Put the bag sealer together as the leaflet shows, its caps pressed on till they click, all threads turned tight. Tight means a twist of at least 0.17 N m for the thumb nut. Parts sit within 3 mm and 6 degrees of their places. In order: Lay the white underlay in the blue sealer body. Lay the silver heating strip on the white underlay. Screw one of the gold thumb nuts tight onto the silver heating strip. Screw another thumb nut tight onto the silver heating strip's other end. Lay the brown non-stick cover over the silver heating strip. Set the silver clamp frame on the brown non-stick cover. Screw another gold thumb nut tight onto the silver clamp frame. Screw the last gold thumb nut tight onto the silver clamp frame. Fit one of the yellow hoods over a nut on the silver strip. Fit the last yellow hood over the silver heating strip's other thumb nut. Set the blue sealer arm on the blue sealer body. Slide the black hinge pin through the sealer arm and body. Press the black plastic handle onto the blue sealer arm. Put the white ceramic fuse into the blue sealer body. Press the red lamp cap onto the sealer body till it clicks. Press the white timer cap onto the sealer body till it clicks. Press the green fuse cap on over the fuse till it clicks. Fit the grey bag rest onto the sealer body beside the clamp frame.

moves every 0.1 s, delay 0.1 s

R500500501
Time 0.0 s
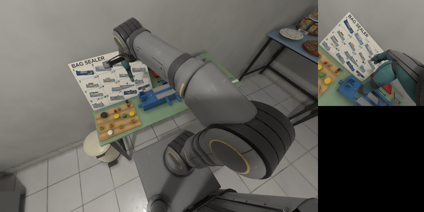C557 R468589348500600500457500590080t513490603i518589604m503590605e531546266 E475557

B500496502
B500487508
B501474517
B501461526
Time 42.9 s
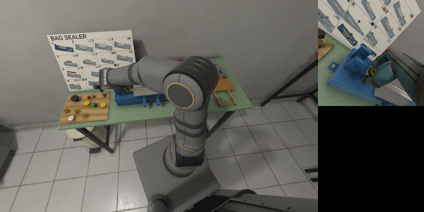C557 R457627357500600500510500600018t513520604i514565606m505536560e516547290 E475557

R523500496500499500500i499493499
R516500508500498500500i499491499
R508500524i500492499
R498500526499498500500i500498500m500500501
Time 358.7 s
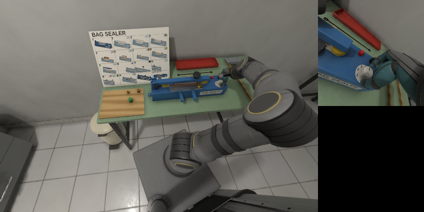C557 R585628372498600500516501599023t512515604i512564605m505537562e556554278 E475557

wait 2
R500490500t500498500i500502500
R497479500
R485465498
R470459496
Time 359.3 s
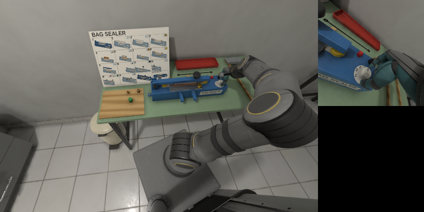C557 R585624372498600500516501599025t512514604i512565605m505537562e553553277 E475557

R455460494
R445467493
R439475492499499500500
R436481491
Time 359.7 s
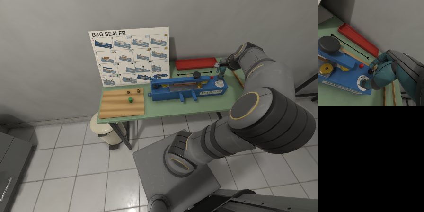C557 R567609369499600500516500599025t512513604i512566605m505537562e539547271 E475557

R435486491
R434492491
R433497491500500500500
R433500491
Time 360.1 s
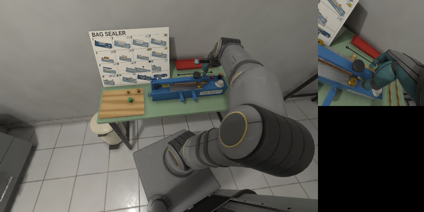C557 R544606366499600500516501599025t512513604i512566605m505537562e535548263 E475557

R433502491
R434504491500499500500
R434506491e495500499
R434507491
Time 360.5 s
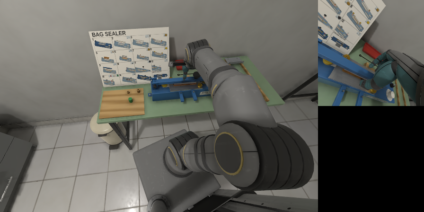C557 R524607363500600500516500599025t512513604i512566605m505537562e532548260 E475557

R434507492
R434507492
R434508492
R435510491
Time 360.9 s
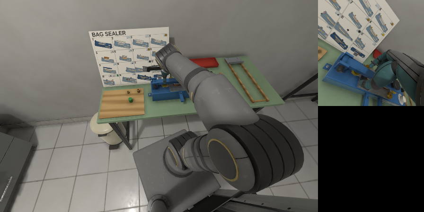C557 R498609359500600500515500599025t512513604i512566605m505537562e529546263 E475557

R437516491
R440524492
R445535493500499500500
R450543494
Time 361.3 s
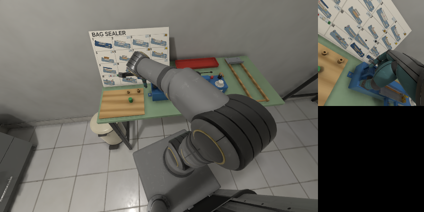C557 R479615356500600500515500599025t512513604i512566605m505537562e523545272 E475557

R455547494
R459546494
R467538495
R476527497
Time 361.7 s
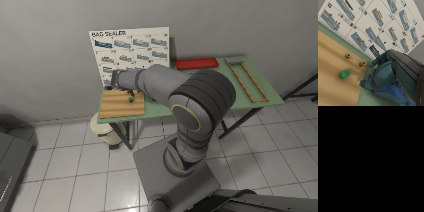C557 R464631354501600500515500599025t512513604i512566605m505537562e514546285 E475557

R487515499
R495506500
hold
hold
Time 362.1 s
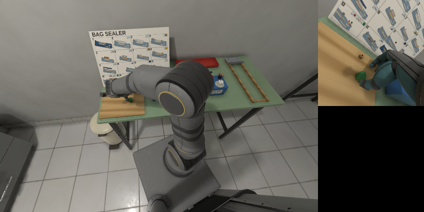C557 R459636353500600500515500599025t512513604i512566605m505537562e511547289 E475557

hold
hold
hold
R502500500
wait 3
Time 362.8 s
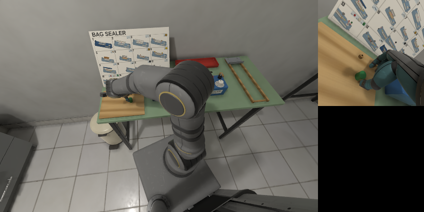C557 R459637353500600500515500599025t512513604i512566605m505537562e512547288 E475557

hold
R500506501t500505500i500495500
R500513501
R500517501t500505500i500495500
R500515501t500504500i500495500
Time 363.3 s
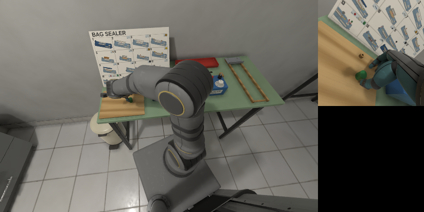C557 R459639353500600500515500599020t512517604i513562605m505537562e510548290 E475557

R500509500t500504500i500495500
R500505500t500504500i500494500
Rt500504500i500494500
Rt500504500i500494500
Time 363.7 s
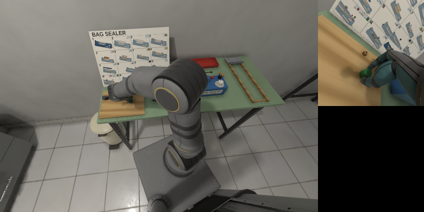C557 R459643353500600500515500599012t513521604i513555606m505537562e509548292 E475557

Rt500504500i501494500
Rt501503499i501496499
Rt501508498i502492497m500500498
R501498501t501513496i502487495m500500497
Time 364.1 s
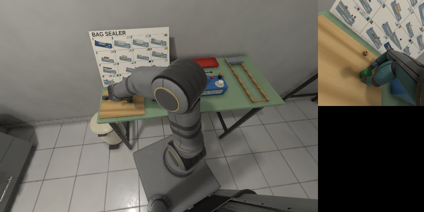C557 R459643353500600500515500599010t513522605i513553606m505537562e509548292 E475557

R502489501500499500500t501514496
R505478502500497500500t501514496i502487496m500500497
R516464504500495500500
R528454507500492500500t501509498i501491497m500500497
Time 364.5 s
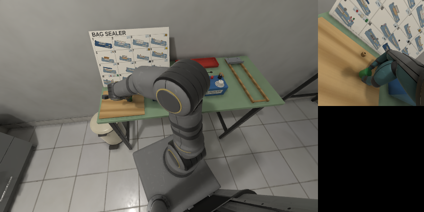C557 R460638354500600500513500599008t513524604i514552605m505537559e513547287 E475557

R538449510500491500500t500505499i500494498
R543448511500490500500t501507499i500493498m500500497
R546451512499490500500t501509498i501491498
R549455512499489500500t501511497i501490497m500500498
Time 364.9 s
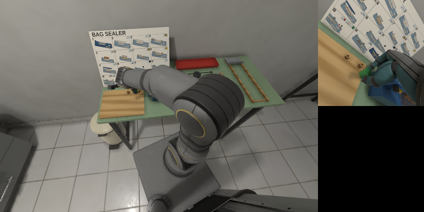C557 R475619357500600500501500600009t513523604i513552605m506537555e522545273 E475557

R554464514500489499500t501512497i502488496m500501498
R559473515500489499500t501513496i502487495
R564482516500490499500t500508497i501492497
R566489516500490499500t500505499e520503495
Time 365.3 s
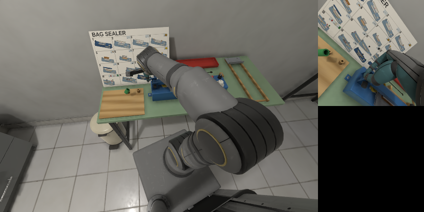C557 R491609361500600500489500599000t514533602i515542602m506538553e529546265 E475557

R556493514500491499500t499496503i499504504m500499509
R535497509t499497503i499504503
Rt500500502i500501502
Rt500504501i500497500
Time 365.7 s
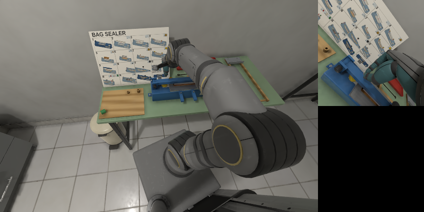C557 R508606365500600500480500598000t513530604i514545605m506537561e533547265 E475557

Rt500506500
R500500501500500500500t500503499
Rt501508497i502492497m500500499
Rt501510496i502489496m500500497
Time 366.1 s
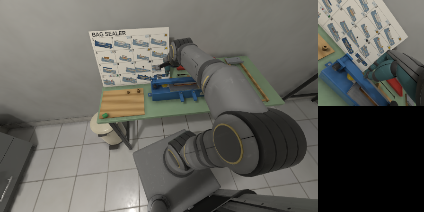C557 R509606365500600500480500598000t513534605i514544606m506537562e534547265 E475557

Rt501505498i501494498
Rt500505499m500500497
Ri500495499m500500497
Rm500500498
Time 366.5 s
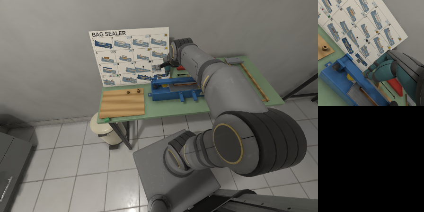C557 R509606365500600500480500598000t512534605i514543605m506537559e534547265 E475557

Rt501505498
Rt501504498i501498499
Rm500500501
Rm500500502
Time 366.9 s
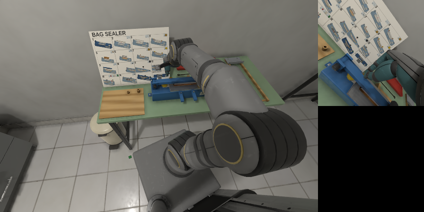C557 R509606365500600500480500598000t512533605i515541605m506537557e534547265 E475557

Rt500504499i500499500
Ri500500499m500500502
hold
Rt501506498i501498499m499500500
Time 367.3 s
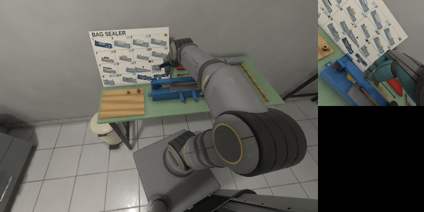C557 R509606365500600500480500598000t512533605i515542605m506537559e534547265 E475557

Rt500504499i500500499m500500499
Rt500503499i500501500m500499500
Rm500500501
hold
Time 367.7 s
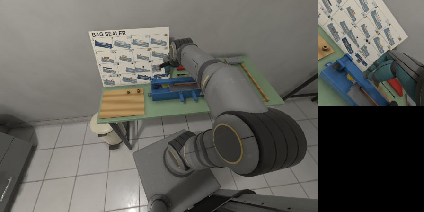C557 R509606365500600500480500598000t512532605i515541605m505536560e534547265 E475557

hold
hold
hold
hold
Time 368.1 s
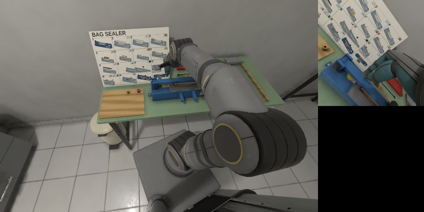C557 R509606365500600500480500598000t512532605i515541605m505537560e534547265 E475557

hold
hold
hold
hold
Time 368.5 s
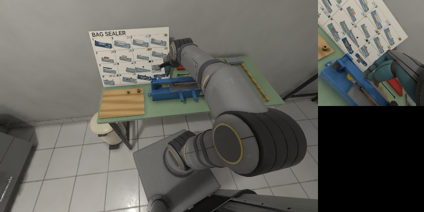C557 R509606365500600500480500598000t512532605i515541605m505537560e534547265 E475557

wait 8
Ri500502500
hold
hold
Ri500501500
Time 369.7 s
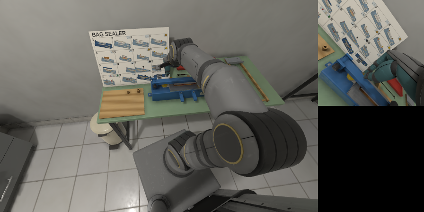C557 R509606365500600500480500598000t512533605i515542605m505537560e534547265 E475557

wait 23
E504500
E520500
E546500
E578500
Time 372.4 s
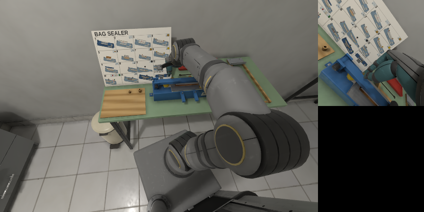C557 R517606365500600500486500599000t512533605i515542605m505537560e535547263 E478557

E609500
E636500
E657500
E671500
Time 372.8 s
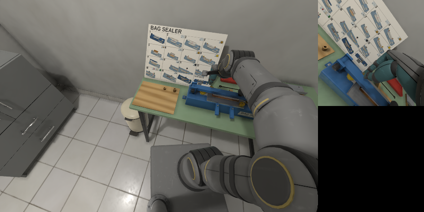C557 R586606334500600500542500591000t512533605i515542605m505537560e546547238 E511557

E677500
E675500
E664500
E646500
